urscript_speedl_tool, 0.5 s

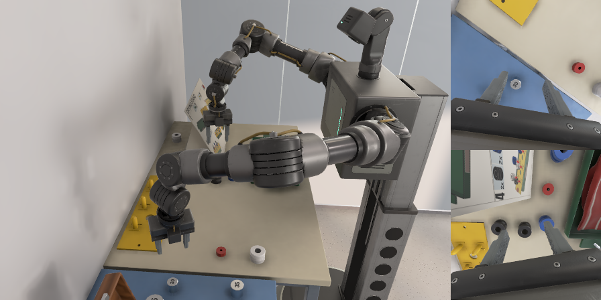R -29 677 1284, 0 100 0, 98 0 19, 62. L -143 714 722, -6 98 20, 95 0 32, 62. Base. Camera 838, 0 49 87, 100 0 0

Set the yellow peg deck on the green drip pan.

speedl(in_tool([-0.001, 0.001, -0.001, 0.00, 0.00, 0.00]), a=5) # right
rq_move(111) # right
speedl(in_tool([-0.001, 0.000, -0.001, 0.00, 0.00, 0.00]), a=5) # left
rq_move(111) # left
set_base([-0.001, 0.000, -0.506])
